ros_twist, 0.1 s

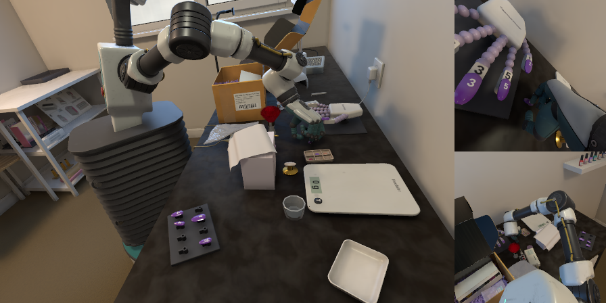R 468 -556 756, -22 -11 -97, 56 -83 -3, 7, tips 17 31 106, 18 63 108, 7 43 74, -10 40 66, -21 39 59. Base. Camera -5 -1057 1195, 31 78 -55, 87 -46 -16

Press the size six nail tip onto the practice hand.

twist: {linear: {x: 0.012, y: -0.009, z: 0.009}, angular: {x: 0.01, y: 0.01, z: 0.09}}
gripper: {position: 0.006}
thumb: {thumb_x: 0.000, thumb_y: 0.000, thumb_z: 0.000}
index: {index_x: 0.000, index_y: 0.000, index_z: 0.000}
middle: {middle_x: 0.000, middle_y: 0.000, middle_z: 0.000}
ring: {ring_x: 0.000, ring_y: 0.000, ring_z: 0.000}
little: {little_x: 0.000, little_y: 0.000, little_z: 0.000}
cmd_vel: {linear: {x: 0.000, y: 0.000}, angular: {z: 0.00}}
